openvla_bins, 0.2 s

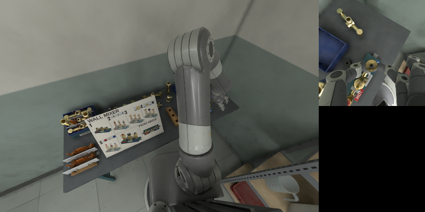R 397 -46 876, 25 26 93, 82 46 -34, 30, tips 0 -28 175, 30 95 176, 0 25 177, -30 98 175. Camera 819, 0 -59 -80

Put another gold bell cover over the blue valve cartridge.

128 129 129 128 128 128 25 128 128 128 128 128 128 128 128 128 128 128 128
